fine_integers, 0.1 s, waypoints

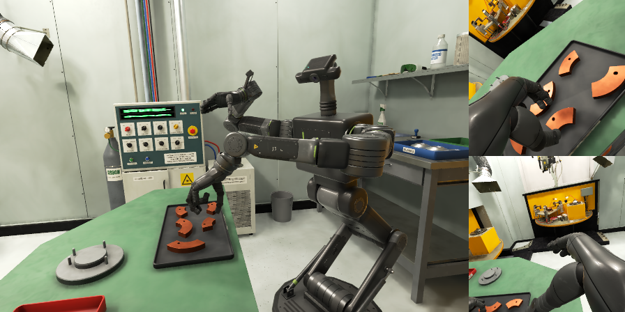R 437 -206 338, 62 52 -59, 76 -60 27, 96, tips 15 -12 123, 21 106 124, 4 106 125, -13 107 122, -28 104 102. L 614 81 61, 0 1 -100, -80 60 1, 42, tips 15 -18 124, 24 -75 125, 7 -76 125, -10 -40 66, -21 -39 60. Base. Camera 882 764 371, -46 -86 -21, -88 48 -4
43699,-20646,33841,-23194,-13181,-13264,9600,1493,-1201,12307,2112,10563,12425,394,10632,12533,-1255,10667,12163,-2816,10435,10224,61399,8092,6074,-13993,28126,105,4243,1516,-1817,12441,2354,-7512,12533,670,-7608,12535,-974,-3994,6571,-2127,-3918,5969,0,0,0

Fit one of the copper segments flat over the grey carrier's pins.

43685,-20568,33847,-23198,-13193,-13275,9600,1492,-1200,12307,2112,10562,12425,393,10631,12533,-1256,10666,12164,-2816,10434,10224,61702,7805,2772,-14010,28172,-7,4261,1515,-1801,12440,2355,-7510,12533,679,-7628,12535,-981,-3971,6622,-2115,-3919,6009,0,0,0
